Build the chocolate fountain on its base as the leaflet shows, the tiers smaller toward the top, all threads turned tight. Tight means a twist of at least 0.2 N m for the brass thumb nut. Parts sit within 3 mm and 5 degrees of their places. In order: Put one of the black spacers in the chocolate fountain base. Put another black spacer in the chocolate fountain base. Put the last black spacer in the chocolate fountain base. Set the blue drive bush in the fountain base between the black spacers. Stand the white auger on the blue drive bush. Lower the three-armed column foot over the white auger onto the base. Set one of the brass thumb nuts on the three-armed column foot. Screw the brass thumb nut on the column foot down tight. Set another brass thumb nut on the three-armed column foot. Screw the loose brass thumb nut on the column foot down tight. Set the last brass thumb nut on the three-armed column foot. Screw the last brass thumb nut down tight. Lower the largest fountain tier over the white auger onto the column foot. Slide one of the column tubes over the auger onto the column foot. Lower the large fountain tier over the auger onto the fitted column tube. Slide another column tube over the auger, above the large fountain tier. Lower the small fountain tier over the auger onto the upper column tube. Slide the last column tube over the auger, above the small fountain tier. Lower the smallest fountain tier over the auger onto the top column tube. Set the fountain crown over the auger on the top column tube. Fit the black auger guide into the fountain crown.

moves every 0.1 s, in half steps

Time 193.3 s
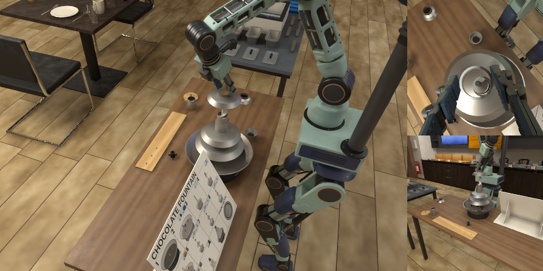C543 R523667484533587536574500433049e575581497

R500550500e479516513
R500554500
R500562500
R500566500
R500554500
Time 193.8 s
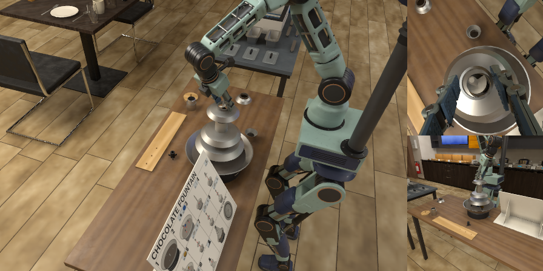C543 R523683484533587537574500433049e568586499

R500536500
R500522500
R500516500
R500518500
R500522500
